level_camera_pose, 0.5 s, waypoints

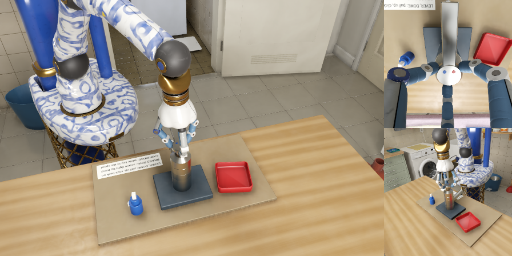R -38 593 599, 1 100 2, 97 -1 -24, 36, tips 0 -25 146, 24 13 145, -23 12 145. Camera 781, -1 67 75, 100 1 0
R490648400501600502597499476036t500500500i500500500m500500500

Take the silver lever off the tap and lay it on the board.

R486639401502600501597499476021t500530482i463479473m536481475
